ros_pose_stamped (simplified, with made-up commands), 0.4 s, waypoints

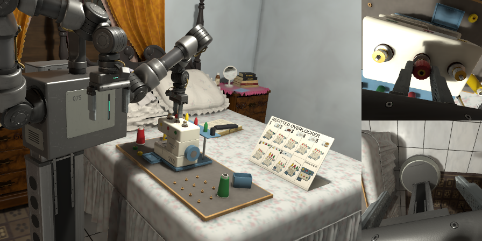R 373 -110 1222, 0 0 -100, 0 -100 0, 110. L 15 660 978, 0 0 -100, -97 26 0, 29. Base. Camera 1148 -764 1529, -58 75 -30, 77 63 7
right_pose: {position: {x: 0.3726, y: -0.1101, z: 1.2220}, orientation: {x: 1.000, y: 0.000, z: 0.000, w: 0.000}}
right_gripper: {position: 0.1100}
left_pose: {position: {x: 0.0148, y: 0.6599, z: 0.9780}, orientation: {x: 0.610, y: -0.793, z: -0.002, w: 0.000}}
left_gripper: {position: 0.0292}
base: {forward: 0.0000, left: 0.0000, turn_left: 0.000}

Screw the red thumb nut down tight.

right_pose: {position: {x: 0.3728, y: -0.1103, z: 1.2219}, orientation: {x: 1.000, y: 0.000, z: 0.000, w: 0.000}}
left_pose: {position: {x: 0.0147, y: 0.6606, z: 0.9785}, orientation: {x: 0.596, y: -0.803, z: -0.001, w: 0.000}}
left_gripper: {position: 0.0209}
base: {forward: -0.0003, left: 0.0000, turn_left: 0.000}
